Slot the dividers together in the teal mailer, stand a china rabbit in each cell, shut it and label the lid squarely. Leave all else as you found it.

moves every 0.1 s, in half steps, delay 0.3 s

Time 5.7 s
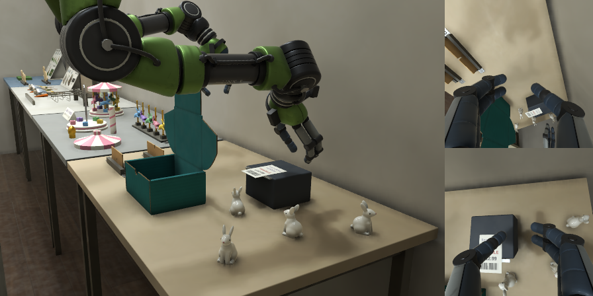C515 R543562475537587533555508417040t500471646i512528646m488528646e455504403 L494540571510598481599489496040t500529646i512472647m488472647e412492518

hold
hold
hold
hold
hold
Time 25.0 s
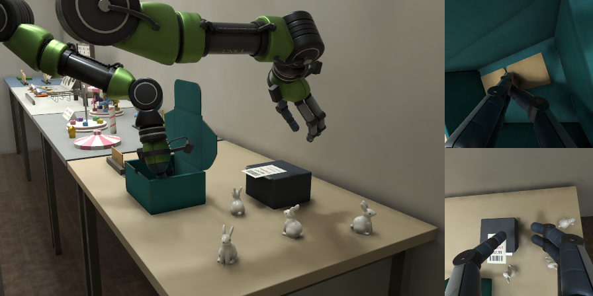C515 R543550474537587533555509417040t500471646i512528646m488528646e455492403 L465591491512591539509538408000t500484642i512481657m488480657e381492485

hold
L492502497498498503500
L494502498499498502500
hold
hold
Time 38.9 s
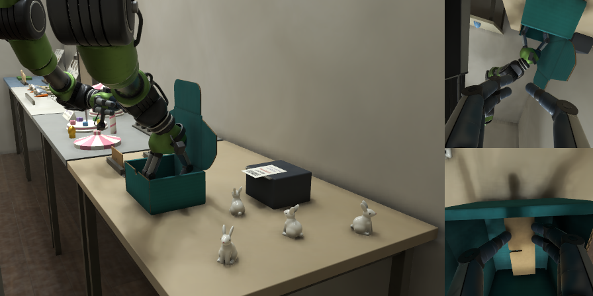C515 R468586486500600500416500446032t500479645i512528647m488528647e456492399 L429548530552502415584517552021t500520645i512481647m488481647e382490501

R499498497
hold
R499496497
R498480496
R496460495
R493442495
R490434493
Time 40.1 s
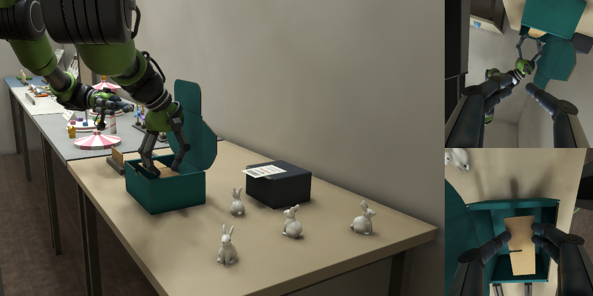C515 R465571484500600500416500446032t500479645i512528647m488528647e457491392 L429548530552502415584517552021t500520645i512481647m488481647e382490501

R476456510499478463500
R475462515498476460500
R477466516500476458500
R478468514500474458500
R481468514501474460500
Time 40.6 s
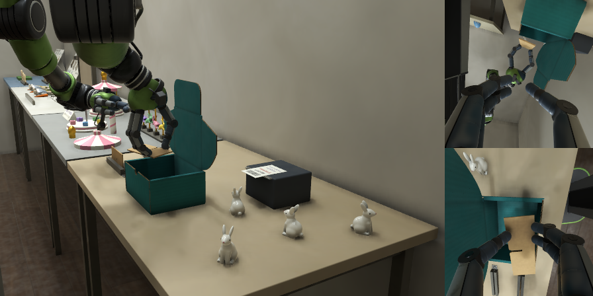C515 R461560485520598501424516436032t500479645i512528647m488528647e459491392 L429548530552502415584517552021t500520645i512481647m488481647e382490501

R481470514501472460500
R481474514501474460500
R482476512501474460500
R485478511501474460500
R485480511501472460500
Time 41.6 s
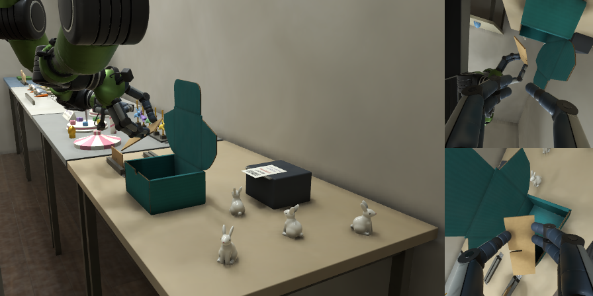C515 R455549491568571520474548417032t500479645i512528647m488528647e459492399 L429548530552502415584517552021t500520645i512481647m488481647e382490501

R489486509504474459500 L544488457493502500500
R489486512504474459500 L557486445486502500500
R489486512507474458500 L562486438480504498500
R488486514507474458500 L559488439476502496500
R487486515506476463500 L548490448479502495500
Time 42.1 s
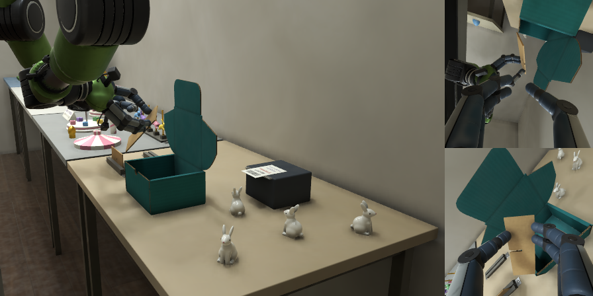C515 R453546495581548535505554416032t500479645i512528647m488528647e459492400 L435547525551499414584518550021t500520645i512481647m488481647e382491496

R488486518504480469500 L534494461485500497500
R491490513505488479500 L519498476491500499500
R495494507502494489500
hold
hold
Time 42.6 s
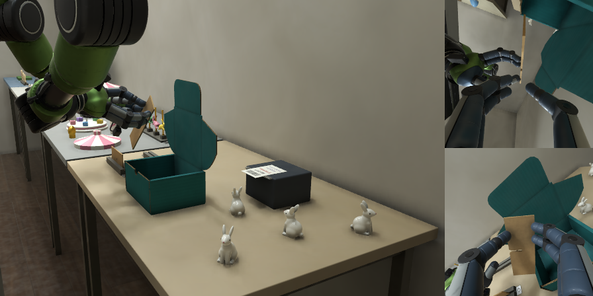C515 R450542498583525549531552421032t500479645i512528647m488528647e457492402 L444545515550487414586523546021t500520645i512481647m488481647e383491492

hold
hold
hold
R501500496
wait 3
L506506487501500498500
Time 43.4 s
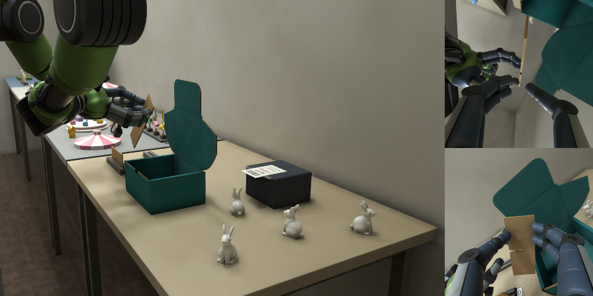C515 R450542499583524550533552421032t500479645i512528647m488528647e457492402 L445545515550486414586523546021t500520645i512481647m488481647e383491492

L511516476502500497500i500501500m500501500
L515522467t500496499i500503499m500503499
L515522464502502497500t500498500i500502500m500502500
L514520466t500497499i500503499m500502499
L512518469t500501500i500499500m500499500
Lt500497499i500503499m500503499
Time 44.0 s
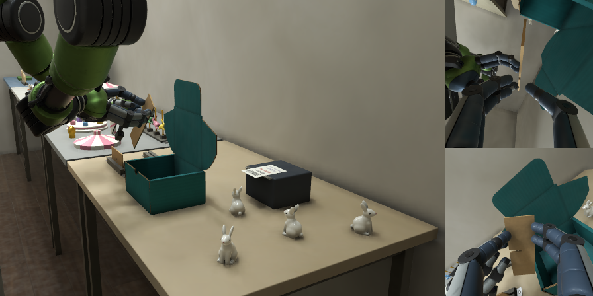C515 R450542499583524550533552421032t500479645i512528647m488528647e457492402 L446547511549486414586522546019t500518645i512483646m488482646e383491492

L502506489t500493498i500505499m500505499
L501502496t500490497i500508498m500508498
Lt500500501i500501501m500501501
Lt500500502i500502501m500502501
Lt500501503i500502502m500501502
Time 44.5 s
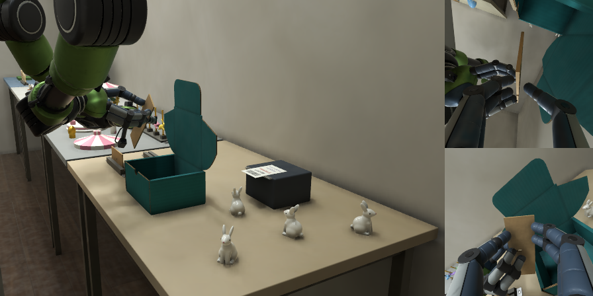C515 R451542499583524550533552421032t500479645i512528647m488528647e457492402 L448550507549486414587521546010t500513644i512486646m488486645e384491492

Lt500498501m500503500
Lt500496500i500505500m500504500
Lt500495500i500506500m500505500
Lt500495500
Lt500501500i500501499m500505500
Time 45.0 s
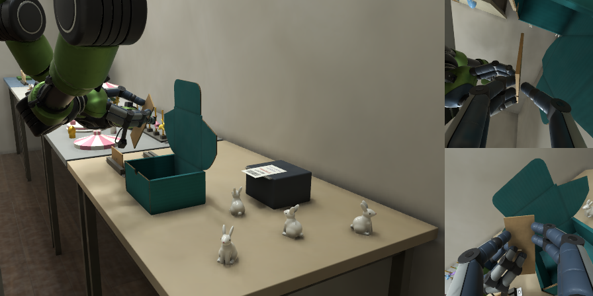C515 R451542499583524550533552421032t500479645i512528647m488528647e457492402 L448550507549486414587521546003t500511645i512490647m488490646e384491492

Lt500496498i500504498m500502499
Lt500492496i500507496m500505497
Lt500488494i500509496m500507496
hold
hold
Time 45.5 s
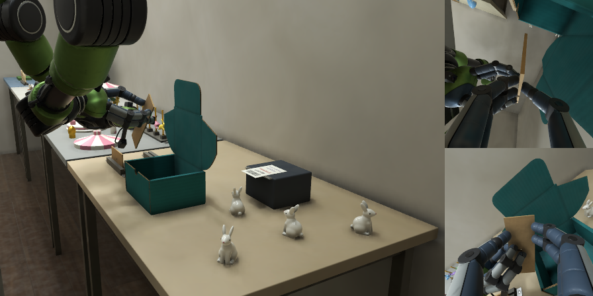C515 R450542499583524550533552421032t500479645i512528647m488528647e457492402 L448550507549486414587521546000t500509645i512493647m488493646e384491492

Rt500502499
Rt500496500i500500499m500500499 Lt500490496
Rt500490501i500503500m500503500
Rt500488501i500504500m500504500
hold
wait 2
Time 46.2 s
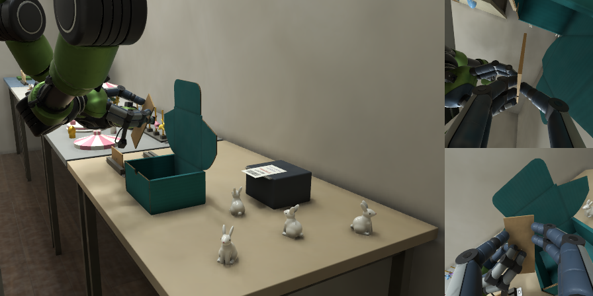C515 R451542499583524550533552421041t500471645i512530646m488530646e457492402 L448550507549486414587521546000t500508645i512493647m488493646e384491492

hold
R493496493
R477492484
R464488475
R458488473
R464490478
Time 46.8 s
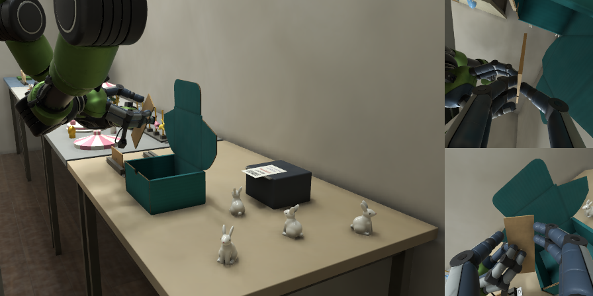C515 R449542498583524550533552421047t500467646i512532646m488532646e457492402 L448550507549486414587521546000t500508645i512493647m488493646e384491492

R479494485
hold
hold
hold
R510496485t500503500i500498500m500498500 L503502499513500506500
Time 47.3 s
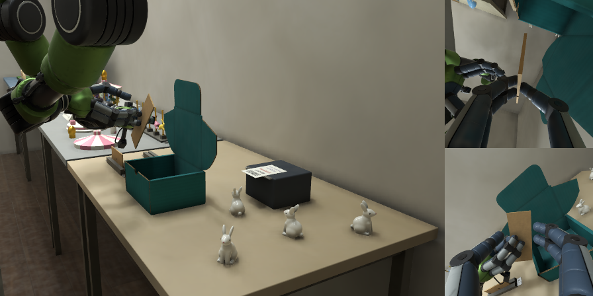C515 R443540494583524550533552421048t500467646i512532646m488532646e457492402 L448550507549486414587521546000t500508645i512493647m488493646e384491492

R523492470t500504499 L504504501524500514500
R541488451t500503500i500497500m500497500 L506506502535500519500
R556486439t500503500 L507506500540502523500
R566486439t500507499i500495499m500495499 L508506498543502522500
R571486447t500502500i500499500m500499500 L508506496544504521500
R561488462t500499500 L509508494545504519500
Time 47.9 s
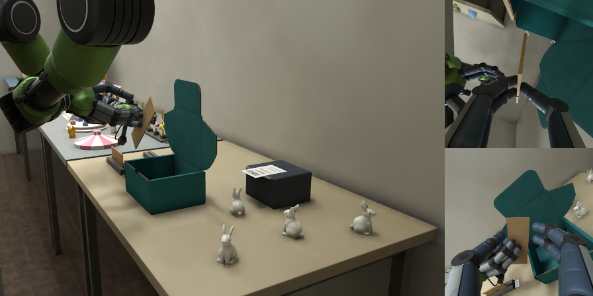C515 R447539489583524550533552421042t500470645i512530646m488530646e464491396 L449552507549502413585521548000t500508645i512493647m488493646e381492485

R547490474 L510508490544504518500
R526494487 L514508483544506518500
L517508475544506518500m500508496
L523510467545508516500
L529514462546508515500
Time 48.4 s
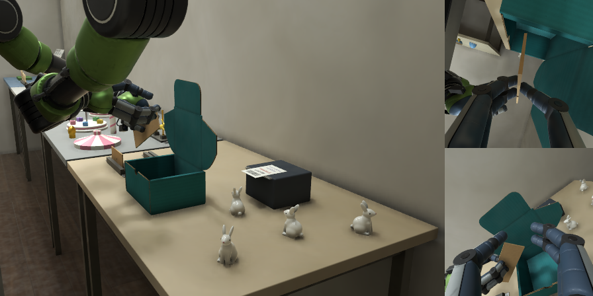C515 R460536480583524550533552421039t500472645i512528646m488528646e473489387 L451554506544536418584518552000t500508645i512493647m488493646e375491475

L540522452546510515500
L548530448544510513500
L548534455536510511500
L538532466527508507500
L525522481518504502500
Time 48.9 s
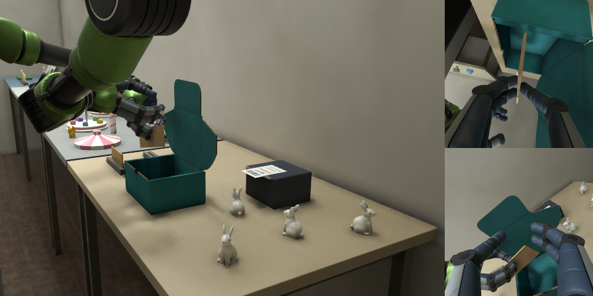C515 R461536480583524550533552421039t500471645i512528646m488528646e473488387 L457558499532566432585511551000t500508645i512493647m488493646e366490471

L511512491509502501500
hold
hold
hold
hold
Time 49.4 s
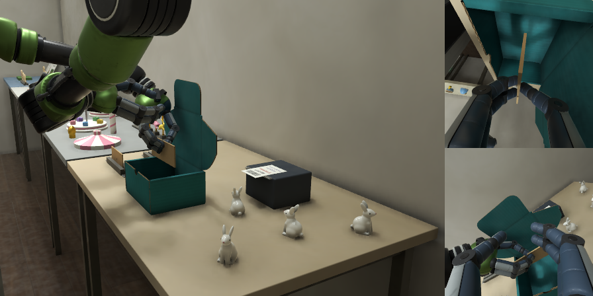C515 R461536480583524550533552421039t500471645i512528646m488528646e473488387 L463564494526577442587507549000t500508645i512493647m488493646e365490475

hold
R500500500
L497500501
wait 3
L499520497
L501542496502502501500
L501566496
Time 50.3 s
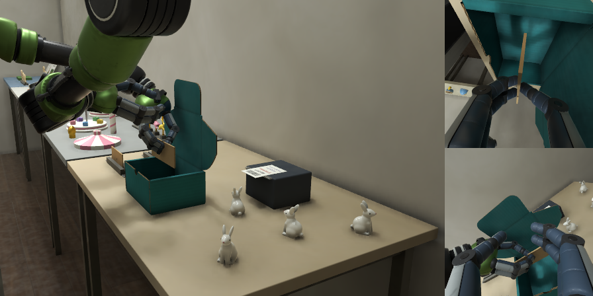C515 R461536480583524550533552421039t500471645i512528646m488528646e473488387 L463564494526577442587507549000t500508645i512493647m488493646e365490475

L502576497503502499500
L499580497
L498576499
L498560499502500501500
L500542500
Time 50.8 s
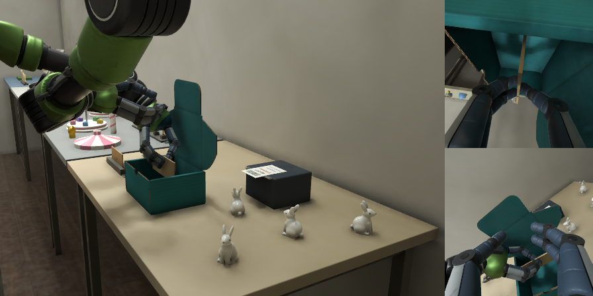C515 R461536480583524550533552421039t500471645i512528646m488528646e473488387 L463576494526578442588506548000t500508645i512493647m488493646e369491478

L498528499
L498520499
L498512499
L498506499
hold
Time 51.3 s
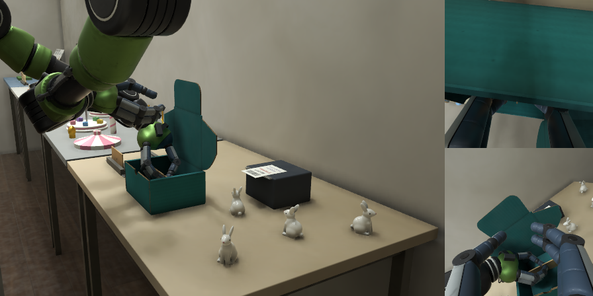C515 R461536480583524550533552421039t500471645i512528646m488528646e473488387 L463586494525578443588507548000t500508645i512493647m488493646e374491480

hold
hold
R514488500 Lt500495498i500504499m500504499
R533476501 L498502499t500501500i500501500m500501500
R559458499 Lt500502500i500499500m500499500
R576446499 Lt500503500i500497500m500497500
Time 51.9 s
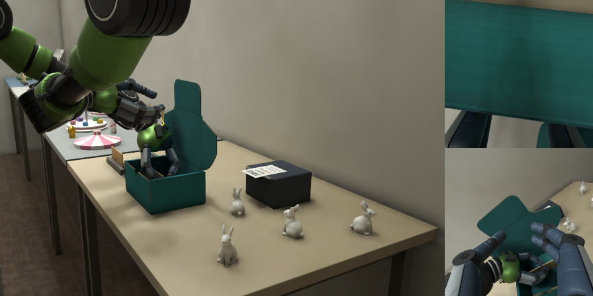C515 R461536480583524550533552421039t500471645i512528646m488528646e473488386 L463586494525578443588506548000t500508645i512493647m488493646e374491481

R589434498 Lt500503500i500496500m500496500
R593428499 Lt500506500i500493500m500493500
R589428498 Lm500495500
R582434498 L498496499
R564448498 L498482499t500503500i500497499m500497500
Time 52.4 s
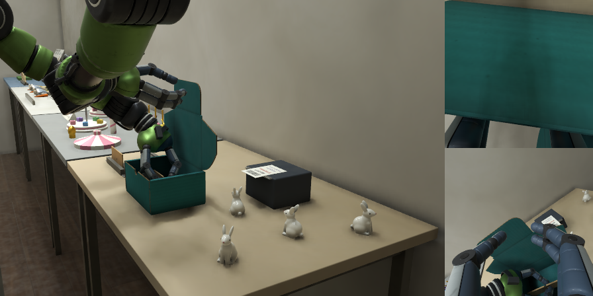C515 R477525481583524550532552421039t500471645i512528646m488528646e474484371 L463587494525578443588507548007t500513645i512489647m488488646e374491481

R547462499 L498462499
R527478499 L497440501i500498500
L493424503
R503496499 L470418518505504506500
L443420536512508511500
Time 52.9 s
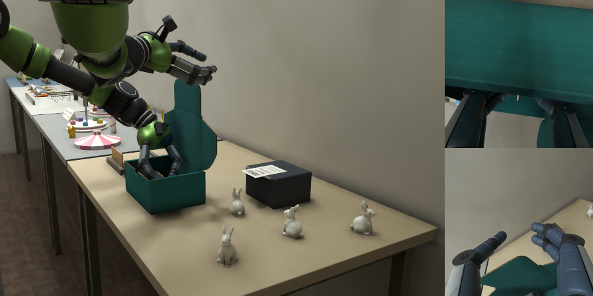C515 R490515480583524550532552421039t500471645i512528646m488528646e464480359 L463582494525578443588507548017t500518645i512484646m488484646e372491479

L423432559519510518500
L416446576524510521500
L422464592529510525500
L427476603533510525500
L434490610538508526500
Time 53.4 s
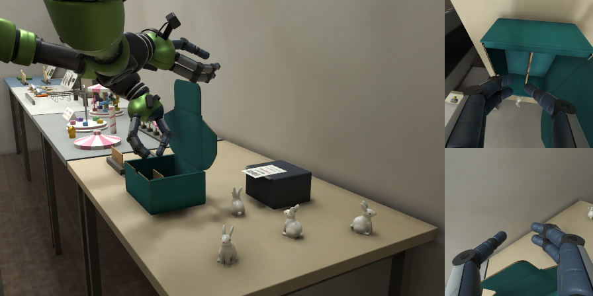C515 R491515480583524550533552421039t500471645i512528646m488528646e463480359 L452567502516585449589509544017t500518645i512483647m488483646e364489471

L437498612540504523500
L439508613541502521500
L437516612542498517500
L434524610543496515500
L434534603541494511500t500502500i500498500m500498500
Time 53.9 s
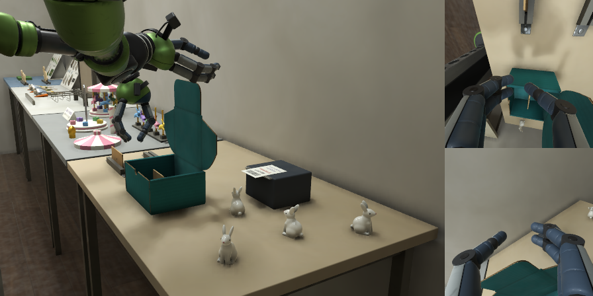C515 R491515480583524550533552421039t500471645i512528646m488528646e463480359 L438565524500596472589513544017t500518645i512483647m488483646e367489469

L440544583536494508500
L452554562528496505500
L469562534t500501500
L486564517
L494560505
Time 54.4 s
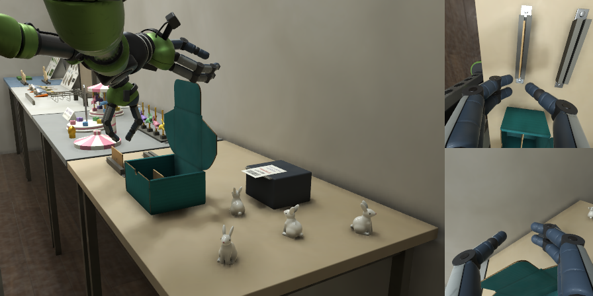C515 R491515480583524550533552421039t500471645i512528646m488528646e463480359 L425572544493600498586507550021t500520645i512481647m488482646e370489467

L499550502
L500534500
hold
hold
hold
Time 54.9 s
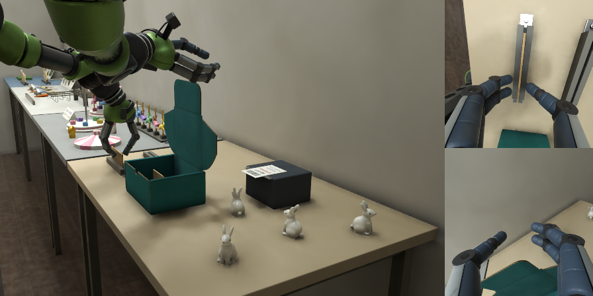C515 R491515480583524550533552421039t500471645i512528646m488528646e463480359 L424583547492600501586506550021t500520645i512481647m488482646e372490470

hold
Lt500498500i500502500m500501500
L498498499500498500500t500495498i500504498m500503499
Lt500495500i500505500m500504500
Li500505500m500504500
Lt500498501m500503501
Lt500496500i500504500m500504500
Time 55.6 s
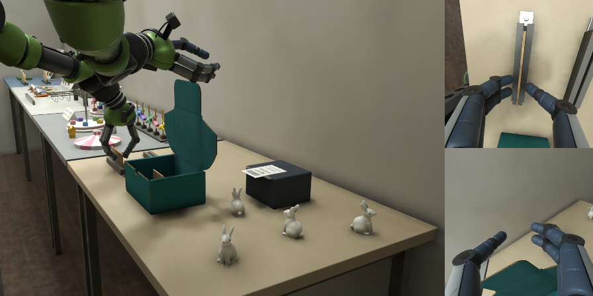C515 R491515480583524550533552421039t500471645i512528646m488528646e463480359 L424584547492600501586506551015t500516644i512484646m488484646e372490471

Lt500496500i500505500m500504500
Lt500495500i500505500m500505500
Lt500496500i500505500m500504500
Lt500496500i500505500m500505500
Li500505500m500505500
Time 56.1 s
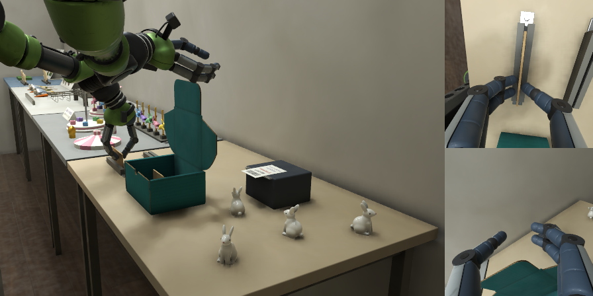C515 R491515480583524550533552421039t500471645i512528646m488528646e463480359 L424584547492600501586506551005t500511645i512490647m488489646e372490471

Lt500499500i500501500m500502500
Lt500496498i500503498m500502499
Lt500491496i500506497m500505497
Lt500489494i500509495m500507496
L500498500t500490495i500508496
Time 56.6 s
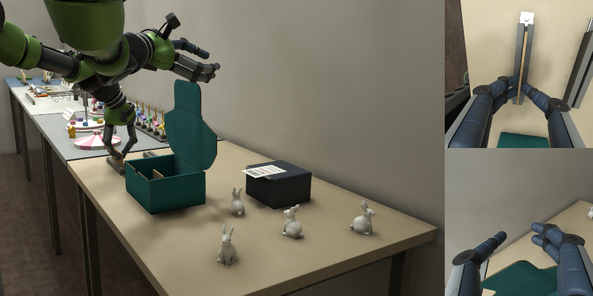C515 R491515480583524550533552421039t500471645i512528646m488528646e463480359 L424584547492600501586506551000t500510646i512493647m488492647e372490471

L500482500t500490495i500509496m500507497
L500466500500502500500t500490496
L501456496499510502500
L505454493496518502500
L511462488495530504500
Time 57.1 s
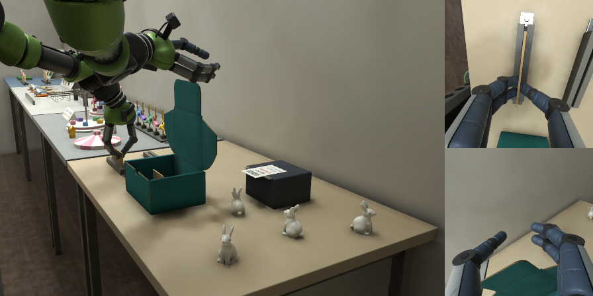C515 R491515480583524550533552421039t500471645i512528646m488528646e463480359 L424582547492600501586506551000t500508645i512493646m488493646e372490470

L517470483494540505500
L523474474494548505500
L527474468494550505500
L530472457495550504500
L531470451497550505500
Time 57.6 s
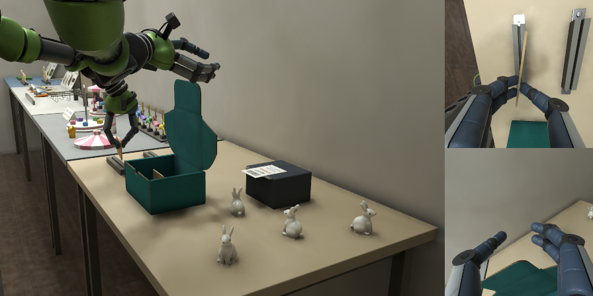C515 R491515480583524550533552421039t500471645i512528646m488528646e463480359 L426574544489599500595510531000t500508645i512493646m488492646e371490469

L530468446498550503500
L530468443498550503500
L529466437499550502500
L527466433499550502500
L524466429498550499500
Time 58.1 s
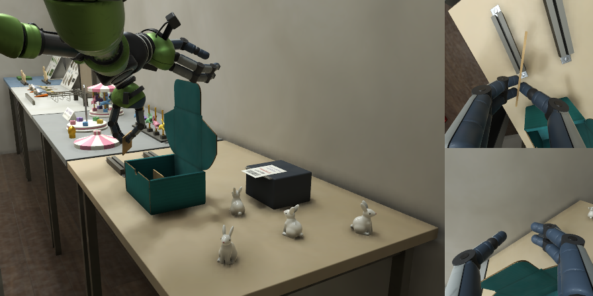C515 R491515480583524550533552421039t500471645i512528646m488528646e463480359 L432568534486599503599514495000t500508645i512493646m488492646e368490470

L523468428498550499500
L523470424498550499500
L523472421499550497500
L525474418498550496500
L526480416496548495500
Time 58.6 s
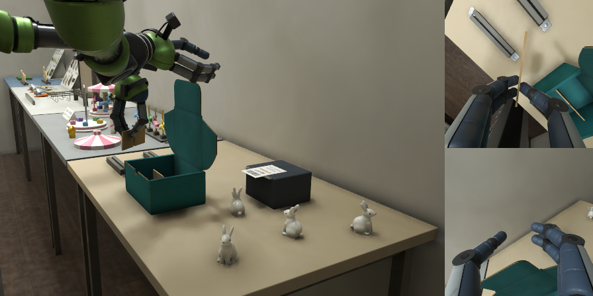C515 R491515480583524550533552421039t500471645i512528646m488528646e463480359 L438561520488599508591514460000t500508645i512493646m488492646e362489470

L535488415496548495500
L544498411497548493500
L560512413496548492500
L570522420496546492500
L568528437495538494500
